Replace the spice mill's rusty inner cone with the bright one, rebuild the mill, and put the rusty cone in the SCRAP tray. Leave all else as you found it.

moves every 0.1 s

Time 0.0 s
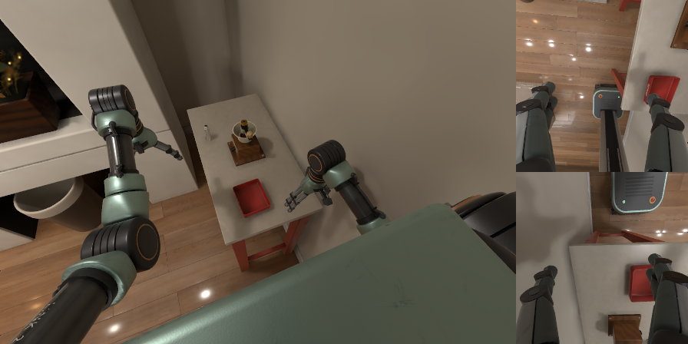C556 R544669334500600500407500463126t500425646i512574647m488574647e582625265 L420640350500600500593500537126t500575645i512426647m488426647e440602275 E478557

R500499499 L500499498
B500501498
B500504494
B500507488
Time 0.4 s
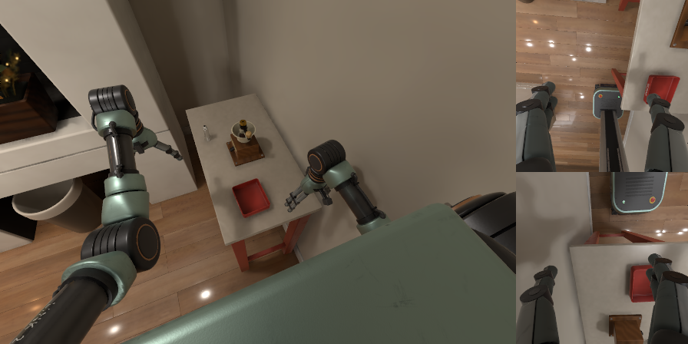C556 R544669334500600500407500463126t500425646i512574647m488574647e582625265 L420640349500600500593500537126t500575645i512426647m488426647e440602275 E478557

B500511481
L498499498 B500515474
B500519468
B500522462
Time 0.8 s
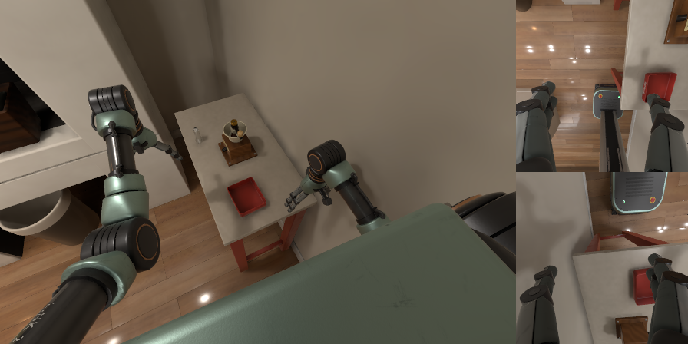C556 R543669333500600500407500463126t500425646i512574647m488574647e581625265 L420640349500600500593500537126t500575645i512426647m488426647e440602275 E478557

B501525457
B501529451
B501531447
B501534441
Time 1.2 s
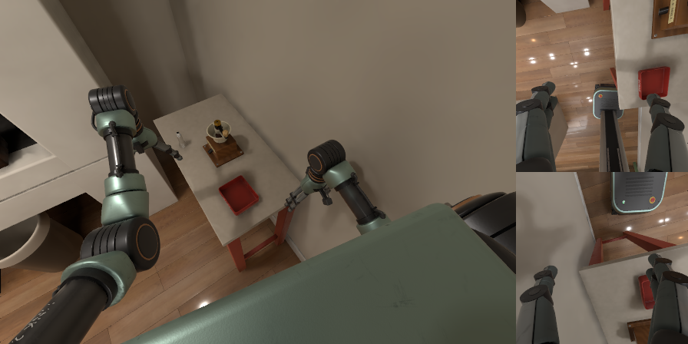C556 R544669334500600500407500463126t500425646i512574647m488574647e582625267 L420640349500600500593500537126t500575645i512426647m488426647e440602274 E478557

B502538436
B502540432
B502542429
B502543426
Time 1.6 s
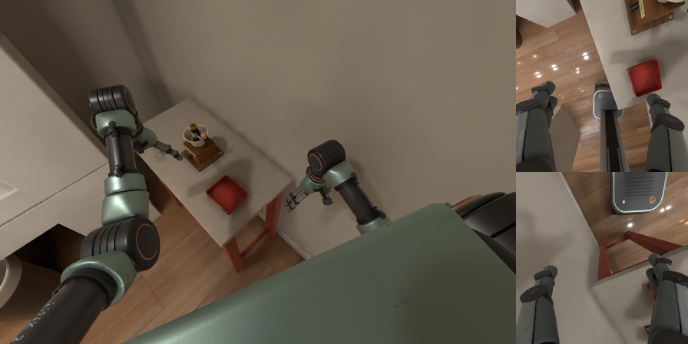C556 R544669334500600500407500463126t500425646i512574647m488574647e583625268 L420640350500600500593500537126t500575645i512426647m488426647e441602274 E478557

B503545422
B503547419
B503549417
B503549415
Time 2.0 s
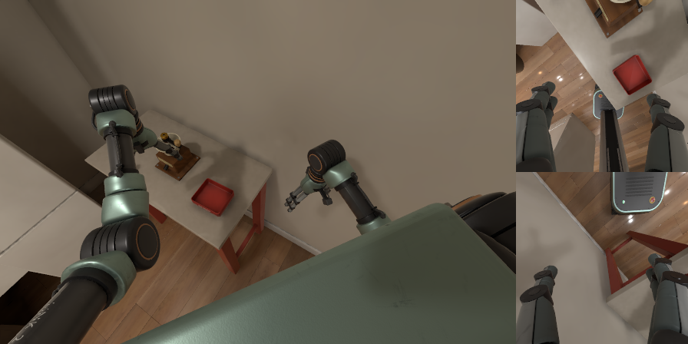C556 R543669334500600500407500463126t500425646i512574647m488574647e582625269 L420640350500600500593500537126t500575645i512426647m488426647e440601274 E478557

B504549415
B503550414
B503549416
B503549415
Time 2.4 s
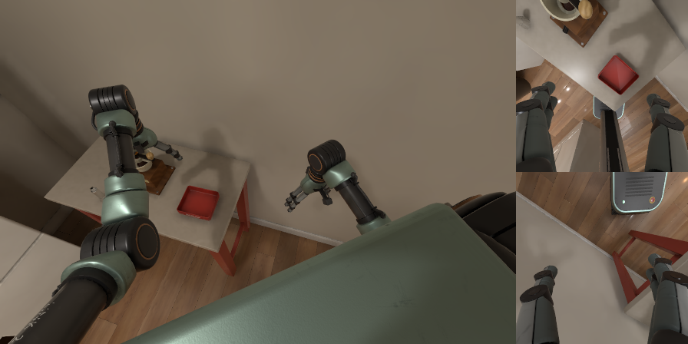C556 R544669334500600500407500463126t500425646i512574647m488574647e583625269 L420640350500600500593500537126t500575645i512426647m488426647e441601275 E478557

B503549416
B503549416
B503548418
B503545423
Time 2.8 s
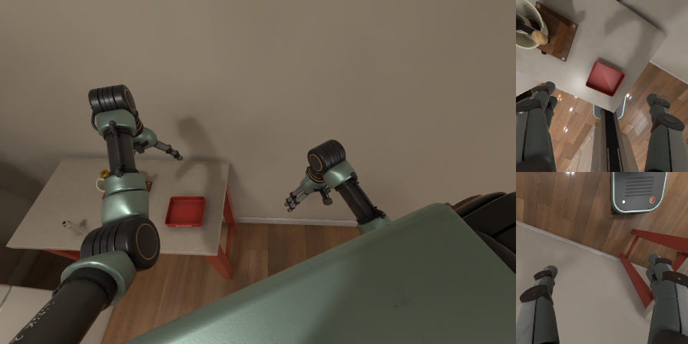C556 R544669334500600500407500463126t500425646i512574647m488574647e583625269 L420640350500600500593500537126t500575645i512426647m488426647e441601275 E478557

B503545423
B502542427
B502540430
B502537436
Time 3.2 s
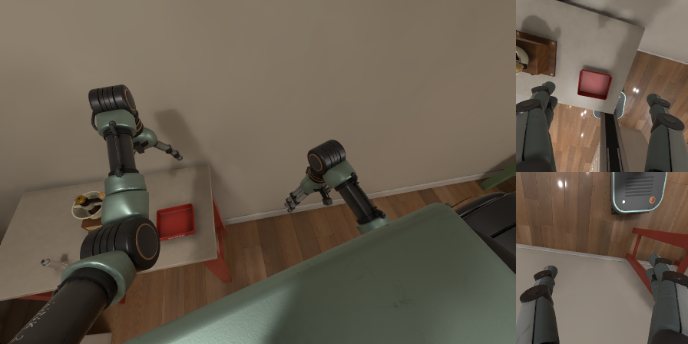C556 R544669334500600500407500463126t500425646i512574647m488574647e583625268 L420640350500600500593500537126t500575645i512426647m488426647e441601275 E478557

B502536439
B501532445
B501529449
B500526454
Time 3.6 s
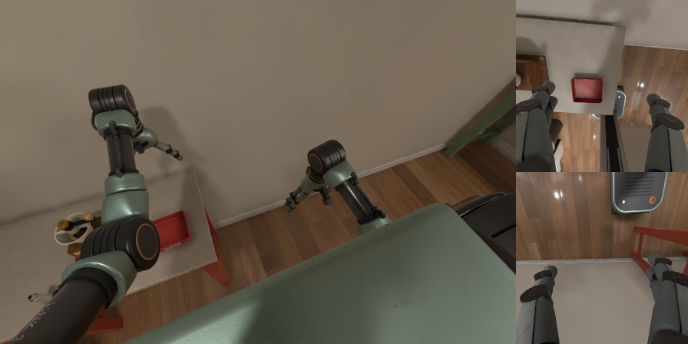C556 R544669334500600500407500463126t500425646i512574647m488574647e583625267 L420640350500600500593500537126t500575645i512426647m488426647e441602275 E478557

B500523461
B500520467
B501516473
B500512478
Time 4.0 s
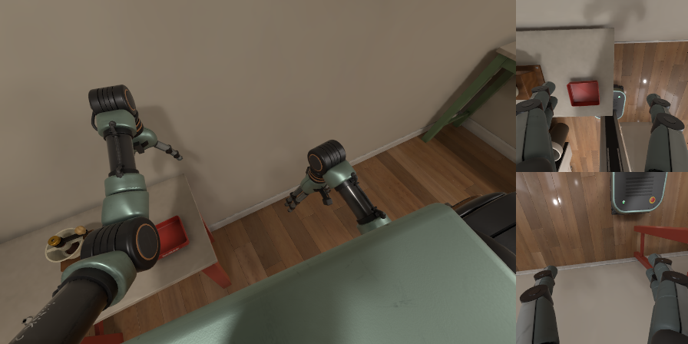C556 R544669334500600500407500463126t500425646i512574647m488574647e583625266 L420640350500600500593500537126t500575645i512426647m488426647e441602275 E478557

B500508485
B500505491
hold
hold
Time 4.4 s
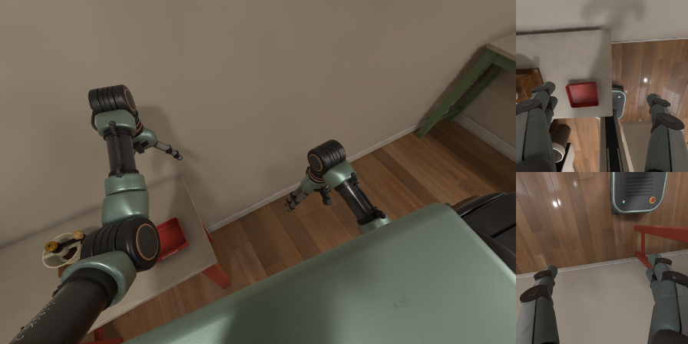C556 R544669334500600500407500463126t500425646i512574647m488574647e582625265 L420640350500600500593500537126t500575645i512426647m488426647e440602275 E478557

hold
E505500
E525499
E556497
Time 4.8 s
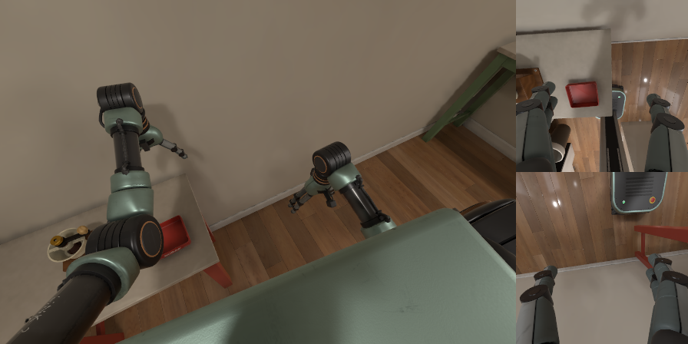C556 R549669331500600500405500468126t500425646i512574647m488574647e584625261 L427640354500600500595500532126t500575645i512426647m488426647e442602278 E481556

E590495
E617494
E632493
E633494
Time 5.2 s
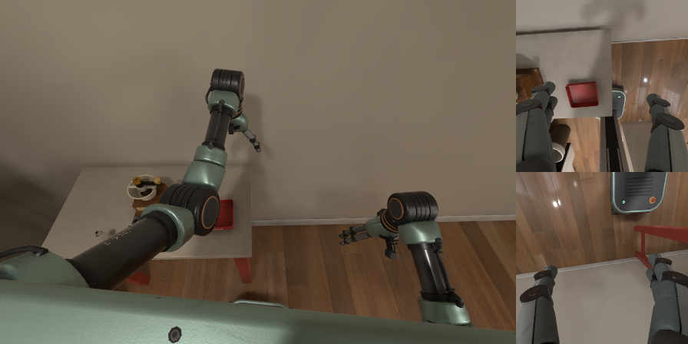C555 R585669302500600500400500509126t500425646i512574647m488574647e588625224 L482640373500600500600500491126t500575645i512426647m488426647e466602297 E505555

E618494
E590496
E554497
hold
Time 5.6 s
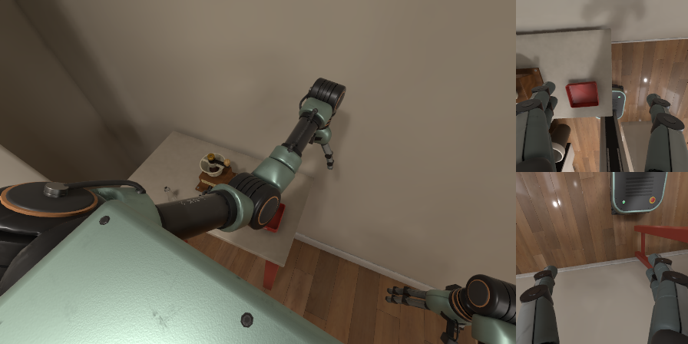C553 R607670260500600500413500550126t500425646i512574647m488574647e577625188 L543641367500600500587500450126t500575645i512426647m488426647e497602305 E530554

hold
hold
hold
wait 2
L493499501501502499500t500495500i500505500m500505500
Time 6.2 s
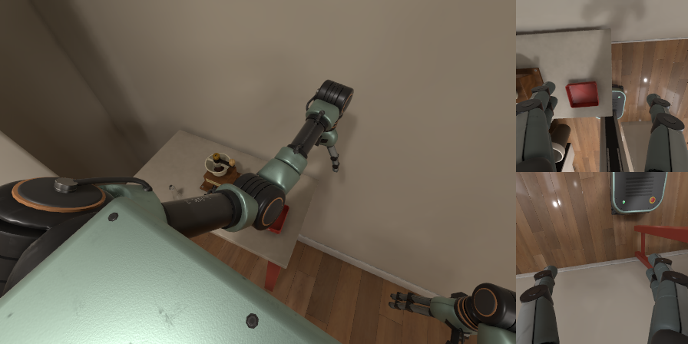C553 R608670257500600500415500553126t500425646i512574647m488574647e575625185 L547641366500600500585500447126t500575645i512426647m488426647e499602306 E532554

L485499502502505498500t500488500i500512500m500512500
L474500505503509498500t500488500i500512500m500512500
L465501508503513498500t500490500i500511500m500511500
L460502510504516498500t500493500i500511500m500511500
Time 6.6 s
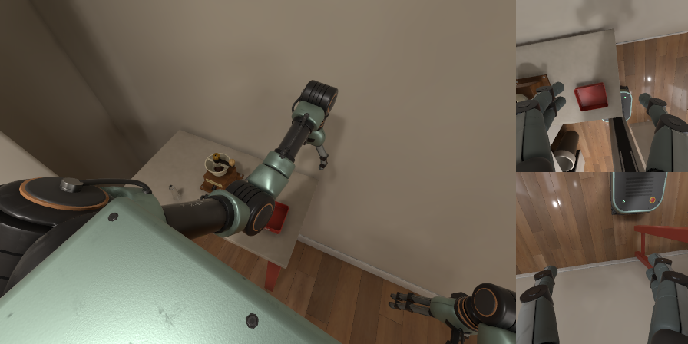C553 R608670257500600500415500553126t500425646i512574647m488574647e575625185 L540641368502600503579500439108t500563646i512438647m488438647e492609305 E532554

L460502509504517499500t500495500i500511500m500511500
L461502509503518500500t500495500i500511500m500511500
L464502508503518501500t500494500i500511500m500511500
L465502508503518501500t500492500i500511500m500511500
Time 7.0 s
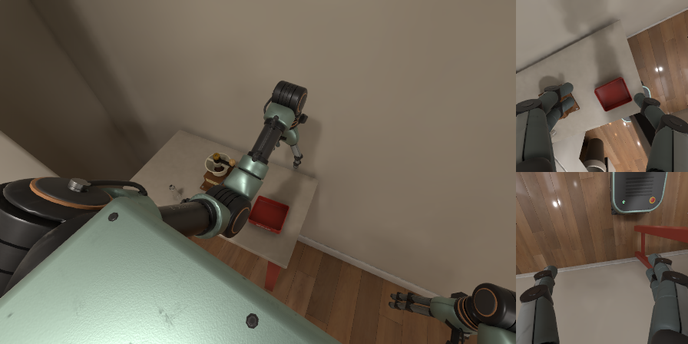C553 R608670257500600500415500553126t500425646i512574647m488574647e576625185 L523642372505600508561503421088t500556646i512451647m488451647e480615306 E532554

L466502508503518501500t500492500i500511500m500511500
L465502509503518502500t500491500i500512500m500512500
L465503508502518502500t500491500i500512500m500512500
L466503508502518503500t500491500i500512500m500512500
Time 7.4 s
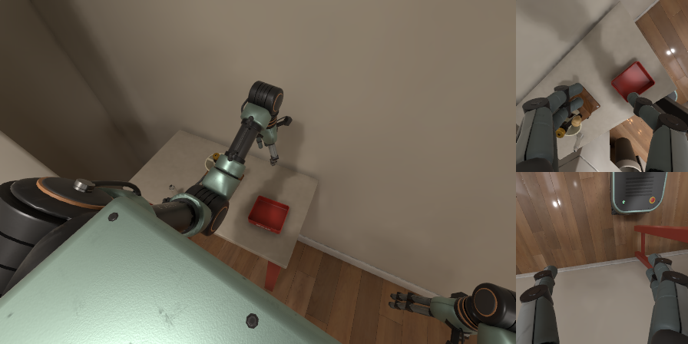C553 R608670257500600500415500553126t500425646i512574647m488574647e575625185 L507643377505599510534508406061t500545646i512466647m488466647e466618308 E532554

L467503508501518503500t500491500i500506500m500506500
L467502508501518503500t500489500i500505500m500505500
L467503508501518503500t500488500
L466503508500518503500t500497499i500505499m500505499
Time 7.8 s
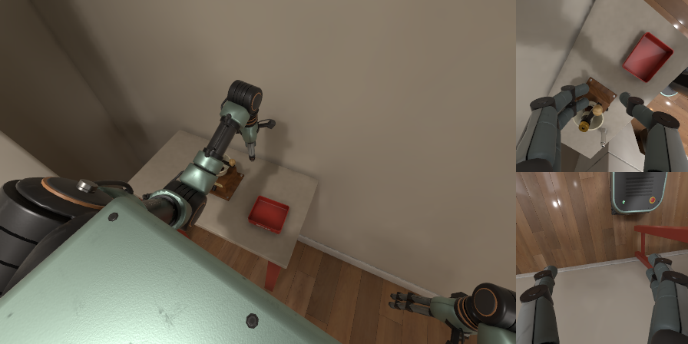C553 R608670257500600500415500553126t500425646i512574647m488574647e576625185 L495645380504599511510510401044t500534646i512473647m488473647e452617311 E532554

L466503508499518503500t500487496i500512497m500512497
L466504508499518503500t500495499i500503499m500503499
L465505508498518503500t500487497i500507498m500507498
L463505509498518503500t500502501i500494501m500494501
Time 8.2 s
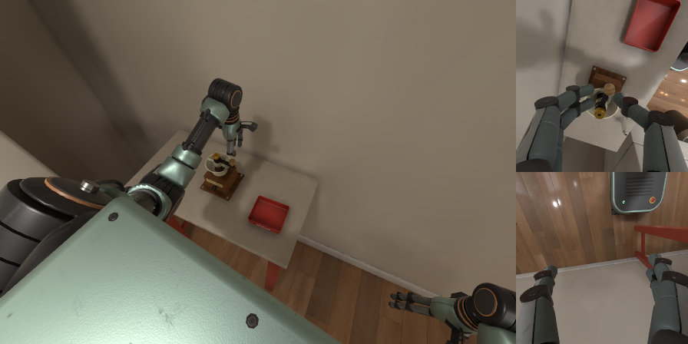C553 R608670257500600500415500553126t500425646i512574647m488574647e576625185 L478647384502600508479508403025t500523644i512481645m488481645e440614314 E532554

L463506509497517502500
L463508509496517502500t500505502
L465509509496515502500i500497501m500497501
L475509506497511501500
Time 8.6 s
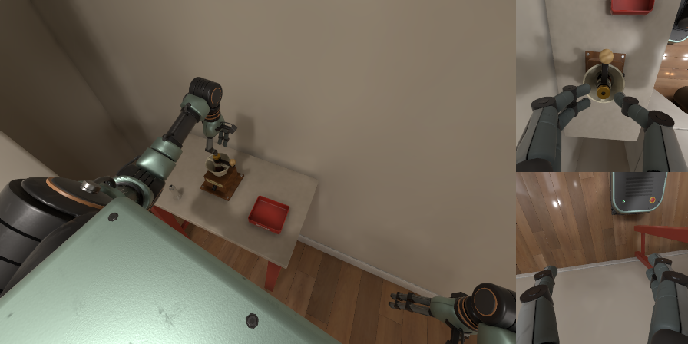C553 R608670257500600500415500553126t500425646i512574647m488574647e576625185 L463651389500600502456502410033t500526645i512476646m488476646e429609317 E532554

L486508503498507500500
L495504500499503500500
hold
hold
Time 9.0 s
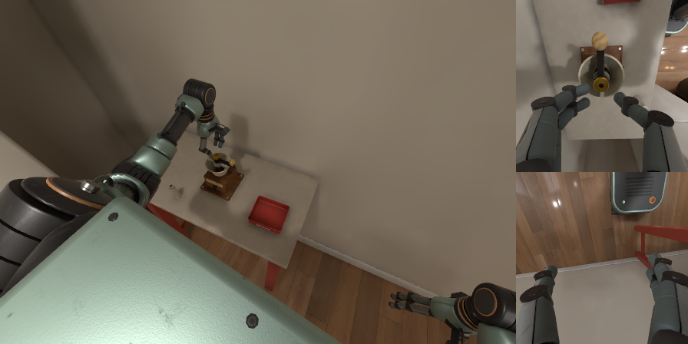C553 R608670257500600500415500553126t500425646i512574647m488574647e576626185 L459653390500600500450500413034t500526645i512475647m488475647e428608317 E532554

hold
hold
L500499498
L500498498
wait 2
L500499499
L500500499
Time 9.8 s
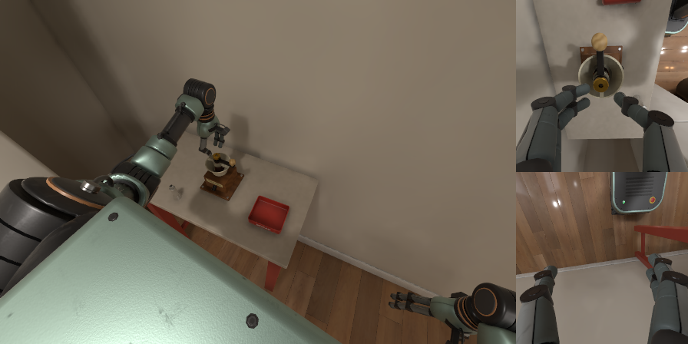C553 R608670257500600500415500553126t500425646i512574647m488574647e576626185 L459653389500600500450500413034t500526645i512475647m488475647e428608317 E532554

L501503499
L502508499
L503516499
L502521499
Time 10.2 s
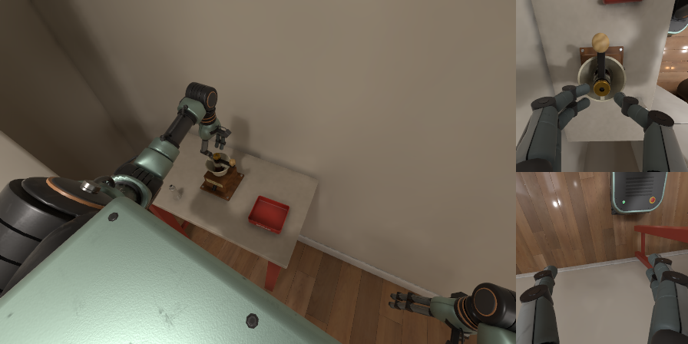C553 R608670257500600500415500553126t500425646i512574647m488574647e576626185 L460657390500600500450500413034t500526645i512475647m488475647e430609317 E532554

L501517499500500501500
L500512498
hold
hold
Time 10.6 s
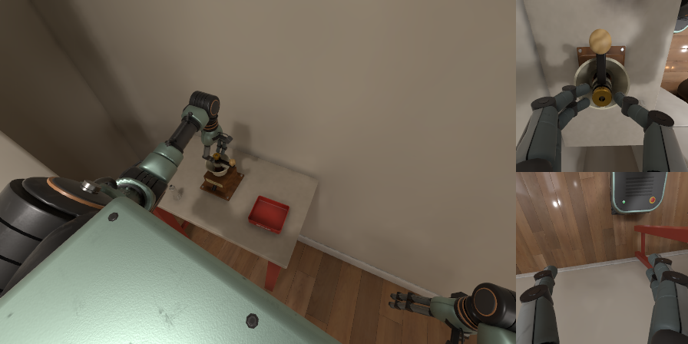C553 R608670257500600500415500553126t500425646i512574647m488574647e576626185 L460663389499600500450499413034t500526645i512475647m488475647e431611315 E532554

L500499499
hold
Lt500496500i500504500m500504500
Lt500495500i500505500m500505500
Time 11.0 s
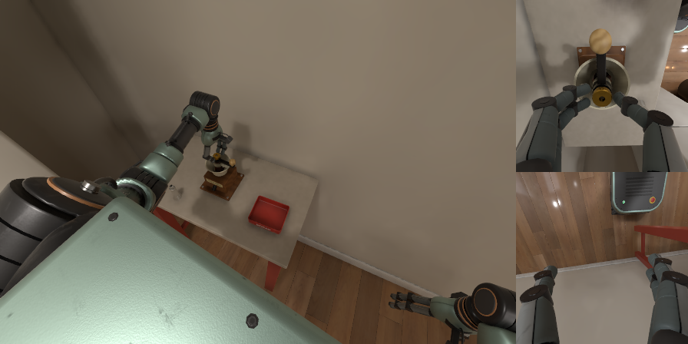C553 R608670257500600500415500553126t500425646i512574647m488574647e576626185 L460663389499600500450500413032t500525645i512476647m488476647e431611315 E532554

Lt500495500i500505500m500505500
Lt500495500i500505500m500505500
Lt500501500i500505500m500505500
Lt500501500i500505500m500505500
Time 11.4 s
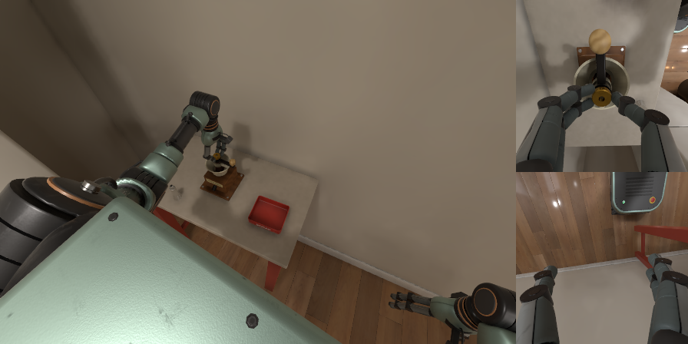C553 R608670257500600500415500553126t500425646i512574647m488574647e576626186 L460663390499600500450500413023t500522646i512482647m488482647e432611316 E532554

Li500505500m500501500
Lt500498499i500501499m500501499
Lt500485495i500508496m500509496
Lt500474488i500517492m500519492
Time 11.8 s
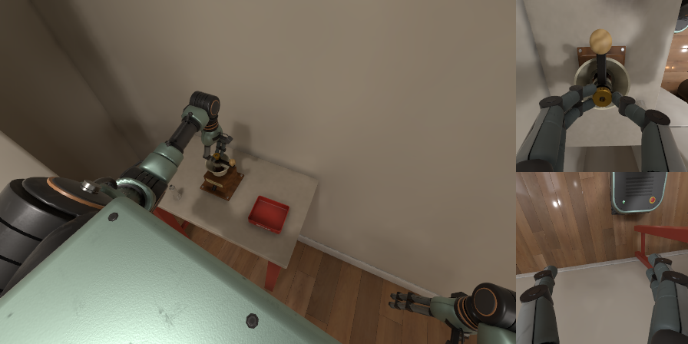C553 R608670257500600500415500553126t500425646i512574647m488574647e576626185 L460663389499600500450499413019t500521645i512485646m488484646e431611315 E532554

L500498499500499500500t500472486i500520491m500521491
L500498499500492500500t500478490i500516493m500517493
L500498499500484500500t500476489i500519492m500519492
L500498499501474500500t500473487i500521491m500521491
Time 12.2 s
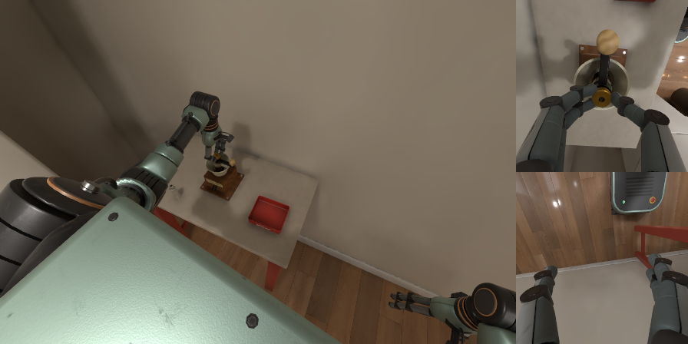C553 R608670257500600500415500553126t500425646i512574647m488574647e576626185 L460663389500600500465499406017t500519645i512486645m488484646e431611315 E532554

L500498500501466500500t500470484i500522490m500524489
L499498500500457500500i500520491
L498498499500450500500i500518491m500525488
L498498499500447500500
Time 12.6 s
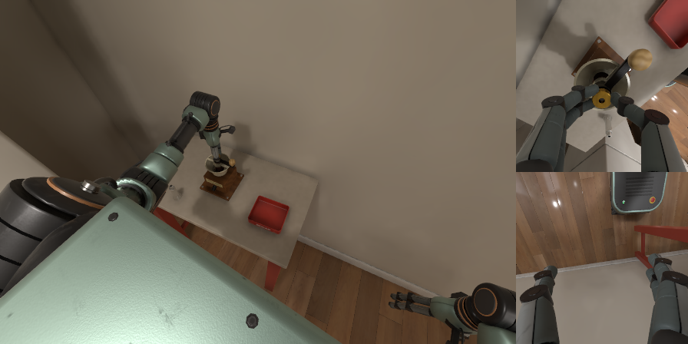C553 R608670257500600500415500553126t500425646i512574647m488574647e576625185 L461663389500600500529500404016t500519644i512488645m488484646e431611315 E532554

L498498499500446500500
L498498498500445500500
L498498498500447500500
L499498497500446500500
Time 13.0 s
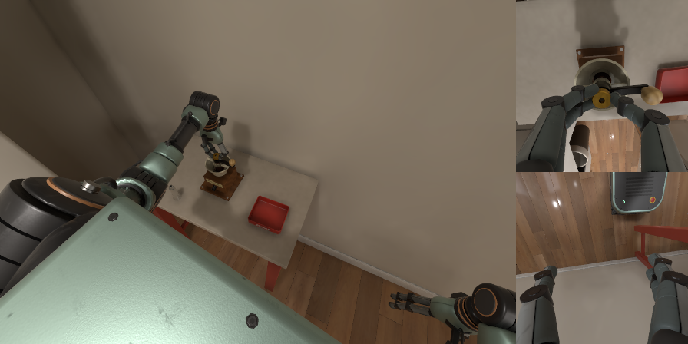C553 R608670257500600500415500553126t500425646i512574647m488574647e576625185 L460663390500600500589500454016t500519644i512488645m488484646e431611315 E532554

L499498497500447500500
L499498497500446500500
L500498497500447500500
L500498497500446500500
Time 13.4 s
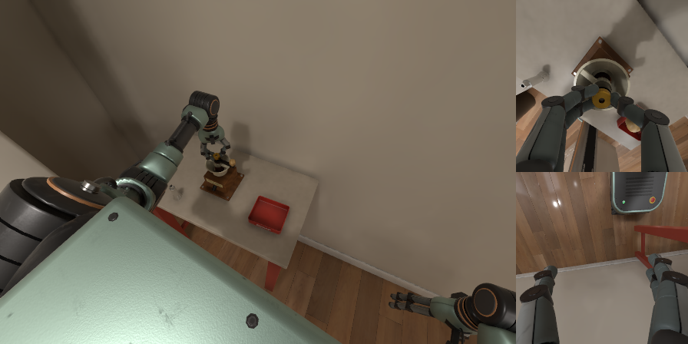C553 R608670257500600500415500553126t500425646i512574647m488574647e576625185 L460663390500600500595500531016t500519644i512488645m488484646e431610315 E532554

L501498497500449500500
L501498497500453500500
L501498497500462500500
L502498497500478500500
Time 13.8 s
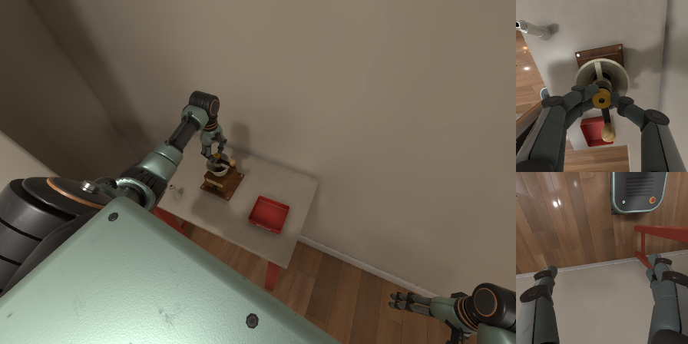C553 R608670257500600500415500553126t500425646i512574647m488574647e576625185 L460663390500600500559500581016t500519644i512488645m488484646e432610315 E532554

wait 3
Lt500485494i500510496m500514495
Lt500499500i500501500m500501500
L502498498500502500500t500501500i500499500m500499500
L502498498500505500500t500502500i500498500m500498500
